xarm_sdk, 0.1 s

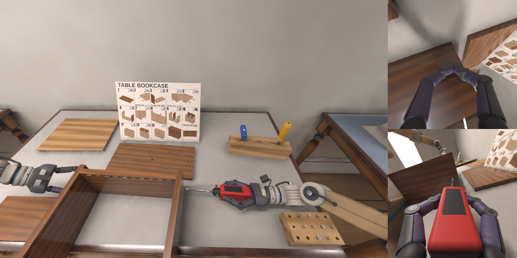R 335 -114 71, 6 100 -4, 94 -7 -33, 34, tips 0 -24 145, 0 27 146. L 372 411 77, 19 -72 -67, 93 -7 35, 0, tips 0 10 143, 0 -2 145. Base. Head 0 44. Camera 101 0 620, 72 0 -70, 0 -100 0
right.set_servo_cartesian([335.4, -114.2, 70.9, -97.5, -70.7, 3.5])
right.set_gripper_position(231)
right.move_thumb(0.0, -24.1, 144.9)
right.move_index(0.0, 26.8, 145.5)
left.set_servo_cartesian([371.9, 411.2, 76.6, 152.4, 41.3, 66.7])
left.set_gripper_position(0)
left.move_thumb(0.0, 9.6, 143.5)
left.move_index(0.0, -2.1, 144.5)
base.move(0.0, 0.0, 0.0)
head.move(-0.1, 44.0)

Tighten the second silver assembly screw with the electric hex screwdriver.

right.set_servo_cartesian([335.4, -107.3, 71.4, -98.0, -70.1, 4.0])
right.set_gripper_position(131)
right.move_thumb(0.0, 15.2, 122.4)
right.move_index(0.0, -29.3, 107.7)
left.set_servo_cartesian([371.2, 407.9, 76.4, 152.3, 41.6, 66.3])
left.move_thumb(0.0, 3.0, 141.1)
left.move_index(0.0, 9.4, 138.7)
base.move(0.0, 0.1, 0.0)
